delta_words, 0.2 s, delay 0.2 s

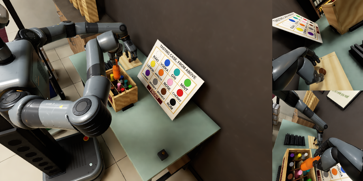R -115 606 708, 1 100 1, 11 -1 99, 11, tips 17 32 124, 24 58 124, 6 60 125, -14 42 57. L -51 864 1039, -1 100 1, -70 -1 72, 38, tips 16 -20 124, 26 -74 124, 6 -74 124, -13 -40 66. Base. Camera 911, 0 77 64, 100 1 0

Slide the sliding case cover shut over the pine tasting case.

R left 15 down 40 away 23 tipaway 1 close 11t502522492i499490496m500488494r500500500 L right 0 open 1t500500500i500500500m500500500r500500500 B500500500
